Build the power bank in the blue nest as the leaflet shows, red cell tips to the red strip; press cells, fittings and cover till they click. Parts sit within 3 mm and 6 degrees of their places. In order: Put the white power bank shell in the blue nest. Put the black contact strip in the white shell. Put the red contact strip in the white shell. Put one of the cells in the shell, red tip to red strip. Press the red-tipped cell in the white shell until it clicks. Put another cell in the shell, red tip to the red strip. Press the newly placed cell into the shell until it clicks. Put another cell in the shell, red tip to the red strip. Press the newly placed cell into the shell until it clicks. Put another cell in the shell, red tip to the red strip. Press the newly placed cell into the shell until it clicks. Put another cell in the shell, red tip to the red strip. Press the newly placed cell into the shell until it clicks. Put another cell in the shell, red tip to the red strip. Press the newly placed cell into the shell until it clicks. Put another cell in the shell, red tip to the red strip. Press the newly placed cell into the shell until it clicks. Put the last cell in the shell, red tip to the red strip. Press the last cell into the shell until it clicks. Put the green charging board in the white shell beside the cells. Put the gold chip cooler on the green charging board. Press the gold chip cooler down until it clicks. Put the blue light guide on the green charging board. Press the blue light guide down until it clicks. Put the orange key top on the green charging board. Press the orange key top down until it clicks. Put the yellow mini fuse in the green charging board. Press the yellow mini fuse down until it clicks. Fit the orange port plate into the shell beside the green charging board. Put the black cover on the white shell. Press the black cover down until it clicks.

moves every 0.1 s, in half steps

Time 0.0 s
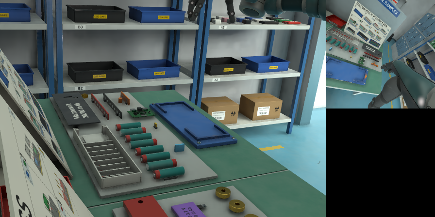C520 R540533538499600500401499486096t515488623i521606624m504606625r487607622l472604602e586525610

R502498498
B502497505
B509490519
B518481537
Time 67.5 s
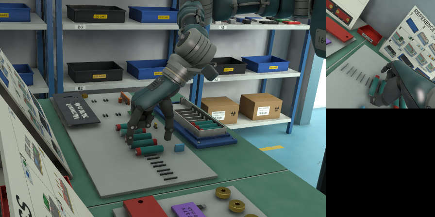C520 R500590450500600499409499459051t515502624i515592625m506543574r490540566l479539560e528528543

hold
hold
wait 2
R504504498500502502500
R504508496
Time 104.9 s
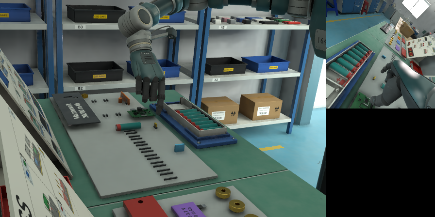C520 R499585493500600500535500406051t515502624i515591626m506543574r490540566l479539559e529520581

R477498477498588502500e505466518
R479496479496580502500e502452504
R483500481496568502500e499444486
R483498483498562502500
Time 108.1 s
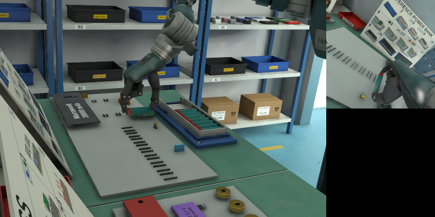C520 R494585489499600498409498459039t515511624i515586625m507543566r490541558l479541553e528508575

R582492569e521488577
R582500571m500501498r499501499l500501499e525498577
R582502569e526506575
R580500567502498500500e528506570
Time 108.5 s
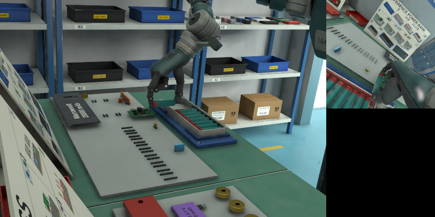C520 R509585502499600498409498459039t515511624i515585625m507544564r490542557l478542552e533507591

R578500563m500501499r500501499l500500499e530506566
R561506550
R542510536
R523512517
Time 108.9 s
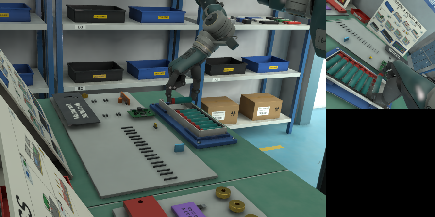C520 R522586514499600498409498458040t515511624i515585625m506545563r490542556l478542551e538509602

R510512505
R504506500
hold
hold
R506504500498500500500
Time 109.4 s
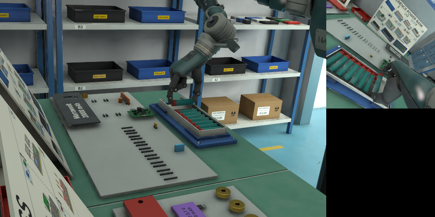C520 R522588514499600499409498458040t515511624i515585625m506545563r490542556l478542551e538510602

R510510499498500502500
R508510502498500502500
R504508500t501513499i501487500
Rt500504500i500496500
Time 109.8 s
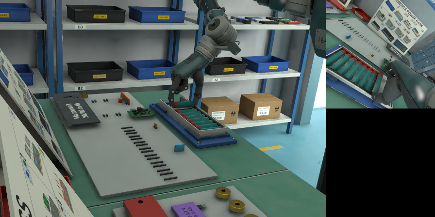C520 R523589514498600497409497458040t515511624i515586625m506545563r490542556l478542551e538512603

Rt500499500i500501500
Rt500499500i500501500
Rt500498500i500501500
Rt500498500i500502500
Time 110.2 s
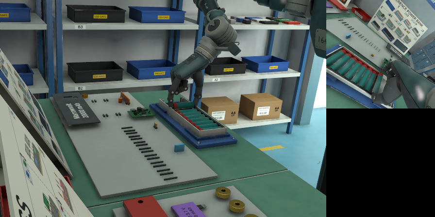C520 R523590514498600497409497458042t515509624i515588625m506545563r490542556l478542551e538512603

Rt500493500i500505500m500499502r500499501l500499501
Rt500492500i500504500m500499505r500497503
Rt500492500m500500506r500498506l501498505
Rt500498500m500500506l501499504
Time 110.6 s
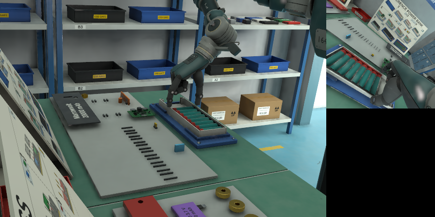C520 R523590514498600497409497458052t515501625i515592625m506544567r490540559l478540553e538512603

Rm500500506
R496496496m500499505r500500502l500500502
R486492493502500498500r500500502
R465494482r500500502l500500502
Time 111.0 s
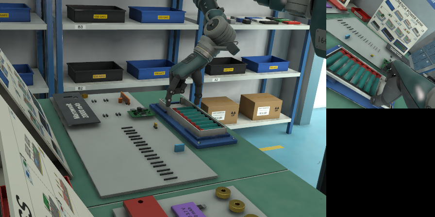C520 R522589514498600497409497458052t515501625i515592625m506544573r490540563l478540556e538512602

R450498475r500500502e487486477
R457504479r500500502l500500502
R471506488r500500502
R490514495l501500501
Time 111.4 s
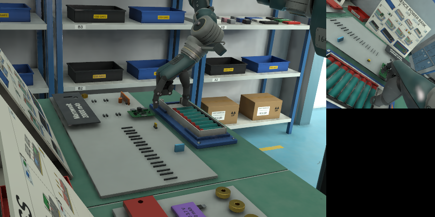C520 R513590510500600498409499458051t515502625i515592625m506543574r490540566l478539559e536510598

R498518498l501500501
R504524500
R506532502t501502500
R506536504
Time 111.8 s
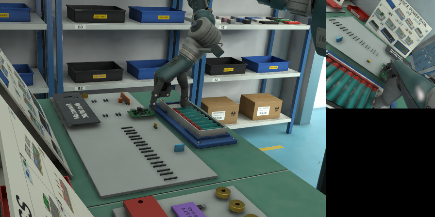C520 R512591509500600498409499458054t513499624i515592625m506543574r490540566l479539560e535511597

R506536506t502504501
R506536506t503504501
Rt504505501
hold
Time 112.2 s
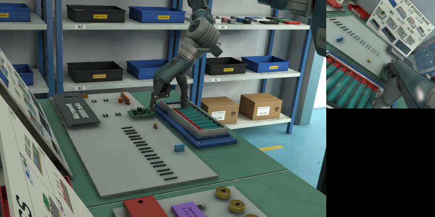C520 R512591509502600499409502458054t512499624i515592625m506543574r490540566l479539560e535510596

Rt505507501
R506532508t506507501
R506522508
R506508506t506508502
R506496504t506507502
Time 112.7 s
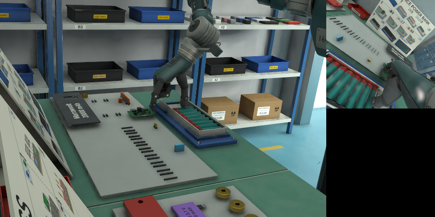C520 R512591509503600499409502458052t514501624i515592625m506543574r490540566l479539560e535510597

R504484502496498508500
R498470498496488506500e511484517
R492464500498474504500t498500499i500497500
R480476501500448502500t496503499i500491500
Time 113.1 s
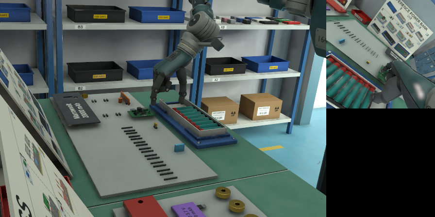C520 R511586509500600498414499450046t519507625i515592625m506543574r490540566l479539560e537508600

R472494504502428502500t496507499i500488500e517472521
R468498502500430502500t498509499i500488500e510464507
R474496500498444502500t499510500i500488500e504466494
R478496499498454502500t500510500i500488500e500482494
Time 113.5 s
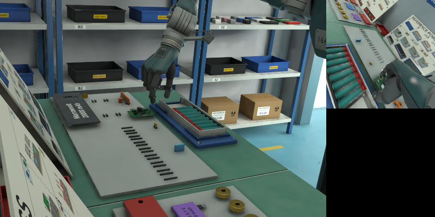C520 R505586510500600499445499416029t515516624i515576625m506543574r490540566l479539560e539501602

R480498499500456502500t500509500i500488500e496510496
R480500499502454502500t500509500i500495500e494542504
R480500501500450500500t500509500i500494500e494562508
R480500501500448500500t501502499i501495499r500500499e492568500
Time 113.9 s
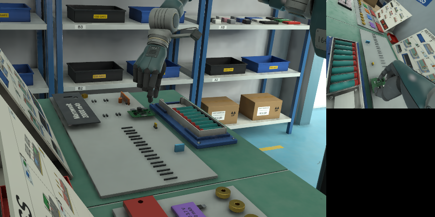C520 R501585510499600499471499404015t515525624i515567625m507543574r490540566l479539560e538507602

R478500499500442500500t500501500i500497500r500501500e487566487
R474502500502428500500t500502499i500497499r500500499
R472504500500424500500t500509498i501492498m500500498r500500498l500500498
R476512497498436500500t500502500i500501500m500500501r500499500l500499500
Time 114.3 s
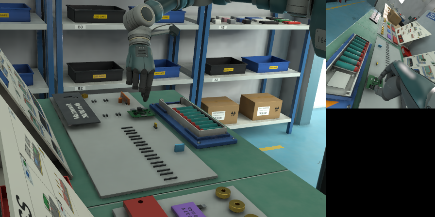C520 R494585510500600500522500403006t515531623i516560624m507543573r490540565l479539559e534519595

R484518499500456502500t500502500i500498500m499500500r500500501
R494518500500476502500t500496501i499505501m500500501l500500501
R500512500t500498501
R502506500t500499501
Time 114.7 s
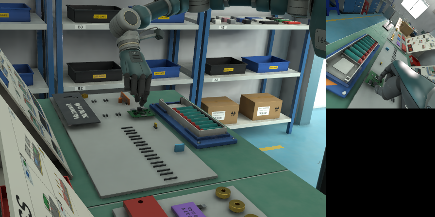C520 R492589510500600499542499409008t515530624i515562625m506544574r490540566l478539560e532523589

hold
hold
hold
R504510500
R504522500502502498500t500504500i500499501
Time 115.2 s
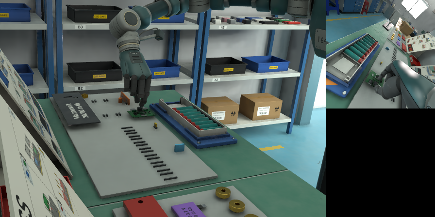C520 R492590510500600499542499409008t515531625i515563625m507544574r490540566l478539560e532523589

R504522500t500506500i500496501
R504514500t500506500i501495500
R504506500t500505500i501493500
Rt500501499i501497499
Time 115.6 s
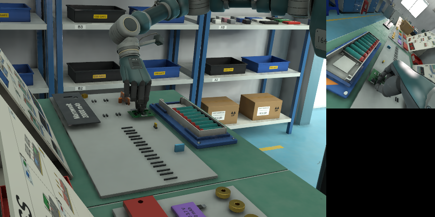C520 R492593510501600499541499409001t515536625i516560626m507543574r490540566l478539560e532525588

Rt501505498i501493498m500500499r500500499l500500499
Rt501510496i502490496m500500497r500500497l501500497
Rt501512496i501490496
Rt501511497m500500497r500500497l501501497
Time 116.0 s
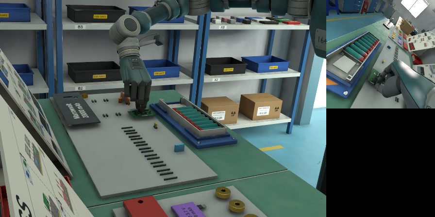C520 R492594510501600500541499409000t515536624i516558626m507544572r490540564l479539558e532525588

R502494500m500500497r500500497
R502484500t501510497m500500497r500500497l500500498
R504468500m500500497r500500497l500500498
R508454502
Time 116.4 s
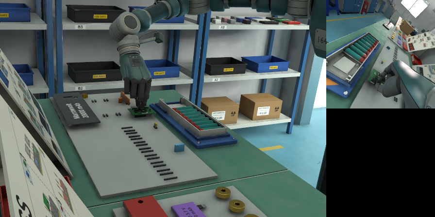C520 R492592511501600500541499409000t515536624i516559625m507544569r490540561l479540555e532524589

R531454514m500500497r500501497l500501498
R564468536500498500500
R589482553m500500497l500501498e543486586
R598492558r500501498e549488585
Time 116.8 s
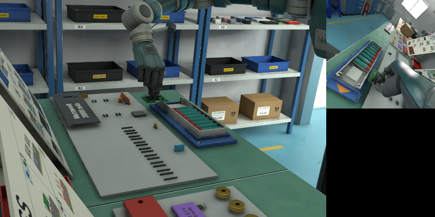C520 R503584517500600500542500409000t515536624i516559625m507544565r490541558l478541552e537520601

R587502549e546492571
R564516536m500501498r499501499l500501499
R539520522
R519518509
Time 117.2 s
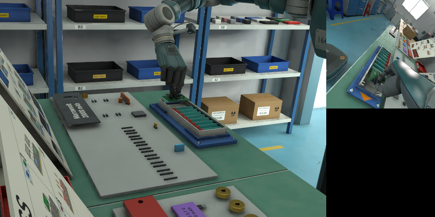C520 R517586526500600499542499409000t515536624i516559625m507545563r490542556l478542551e545519612

R506512502r500502500
hold
hold
hold
R502504500
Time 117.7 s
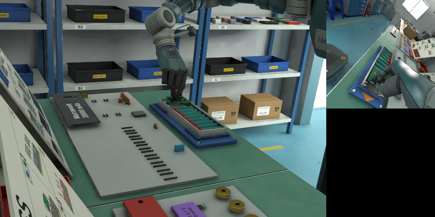C520 R517588526501600500542499409000t515536624i516559625m507545562r490543556l478542551e545520613

R502510498502500500500
R502514498
R504514498
R504516500
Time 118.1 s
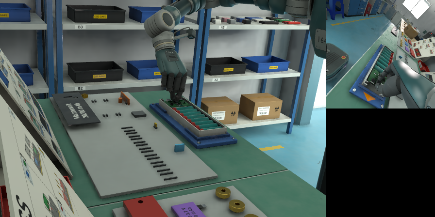C520 R517591526501600500542500409000t515536624i516559625m507545562r490543556l478542551e545521612

R504516500
R502512500
R502508498
hold
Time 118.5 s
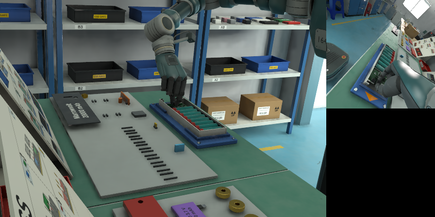C520 R517593526501600500542500409001t515536624i516558625m507545562r490543556l478542551e544522611

hold
R504490500
R504480500
R502476498
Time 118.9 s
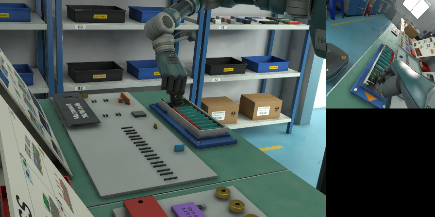C520 R517592526501600500542500409001t515536624i516558625m507545562r490543556l478542551e545521612

R502480498500500502500
R504484496505500510500
R504488496511502515500
R506494496509502512500
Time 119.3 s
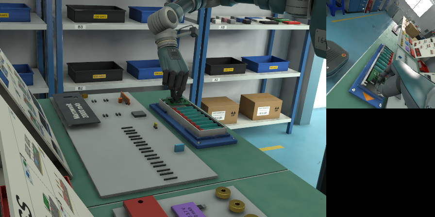C520 R517588526495600504542506409001t515536624i516558625m507545562r490543556l478542551e545520612

hold
hold
hold
hold
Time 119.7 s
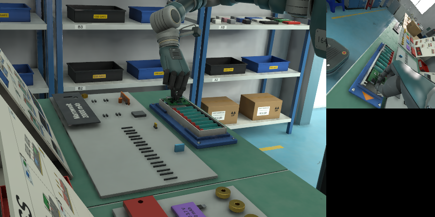C520 R517588525493600505541508409001t515536624i516558625m507545562r490543556l478542551e545519612

R502504500496500494500
R500510502491498490500
R500514502494498492500t502511497i502491498
R502514502
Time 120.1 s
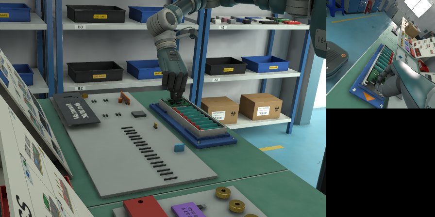C520 R517590526498600501542502409000t515536624i516559625m507545562r490543556l478542551e545521612

R504514500
R502514498i501489496e498498498
R502512498
R502508498500500500500
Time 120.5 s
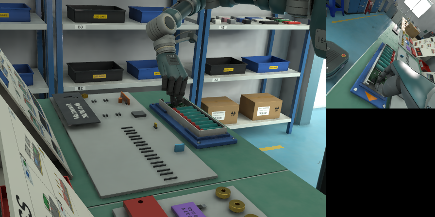C520 R517593526498600501542502409001t516536625i516558625m507545562r490543556l478542551e544521612

hold
Rt501511496i501491497
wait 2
R502498500
R502490500
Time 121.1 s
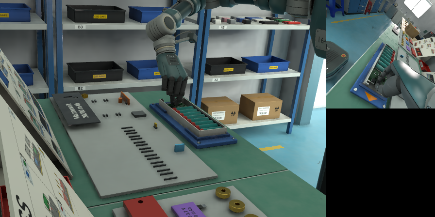C520 R517593526499600501542501409001t516536624i516558625m507545562r490543556l478542551e544521612

R504482500
R504478500
R504484500
R504488498500500502500
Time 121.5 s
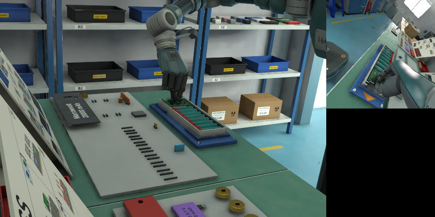C520 R517590526498600501542502409000t516536624i516558625m507545562r490543556l478542551e545520612

R504490496504500508500
R504492494509500513500
R504494496507500512500
hold
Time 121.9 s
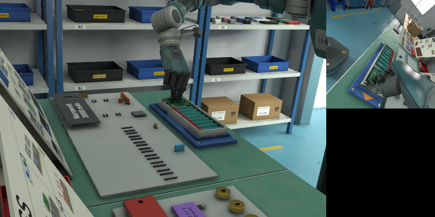C520 R517588525492600505542508409000t516536624i516558625m507545562r490543556l478542551e545519612

R502498500
hold
hold
hold
R502504500498500492500
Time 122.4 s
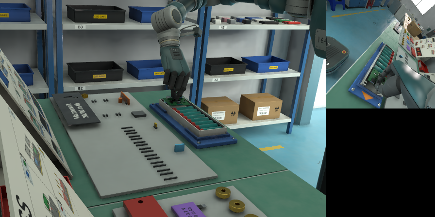C520 R517588525492600505542508409000t516536624i516558625m507545562r490543556l478542551e545519613

R500508502493498486500
R500512502493498488500
R502516500
R504516500
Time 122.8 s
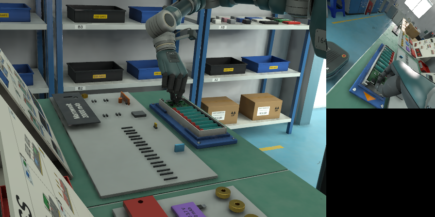C520 R517591526498600501543502410000t516536624i516558625m507545562r490543556l478542551e545521612

R504516500
R502512500
R502508498
R502504498
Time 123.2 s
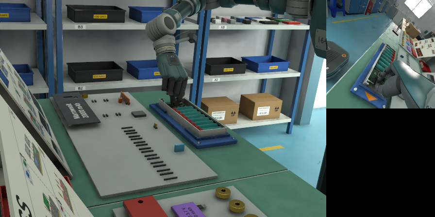C520 R517593526498600501543502410001t516536624i516558625m507545562r490543556l478542551e544522612

hold
hold
R502494500
R504482500
R504478500
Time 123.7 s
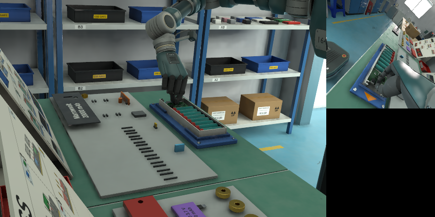C520 R517591526498600501543502410001t516536624i516558625m507545562r490543556l478542551e544521612

R504480498502500502500
R504486496505500510500
R504490494507500516500e500484502
R504494496505502512500
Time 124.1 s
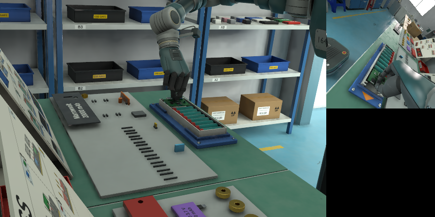C520 R517589525491600505542508410001t516536624i516558625m507545562r490543556l478542551e545519612

hold
hold
hold
hold
R502502502494498492500
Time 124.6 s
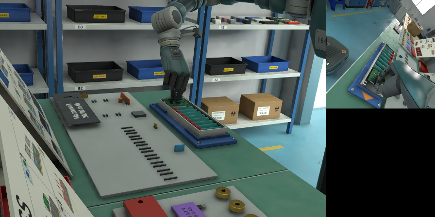C520 R517589525491600504542508410001t516536624i516558625m507545562r490543556l478542551e545519612

R500504506489498485500
R500510506491498487500
R502514502
R504516498
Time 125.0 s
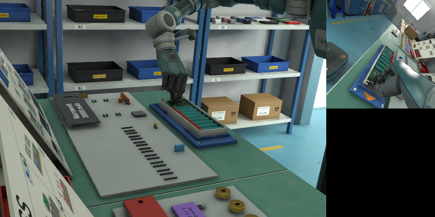C520 R517591526499600499543500410001t516536624i516558625m507545562r490543556l478542551e545521612

R502516498
R502512498
R502508498
hold
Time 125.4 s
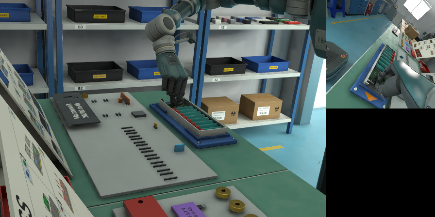C520 R517593526499600499543500410001t516536624i516558625m507545562r490543556l478542551e545522612

hold
R504496500
R504488500
R502482500
R502480500
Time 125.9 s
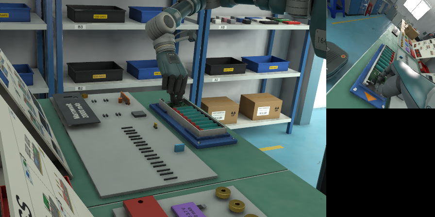C520 R517591526499600499543500410001t516536624i516558625m507545562r490543556l478542551e545521612

R504484500
R504488498502500502500
R504490496507500510500
R504492494511500515500
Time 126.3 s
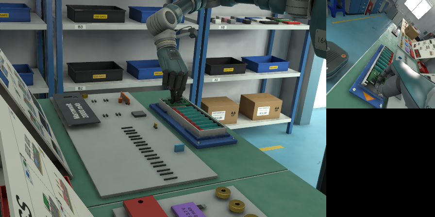C520 R517589526498600500543501410001t516536624i516558625m507545562r490543556l478542551e545520613

R504494496
R504496498502500504500
hold
hold
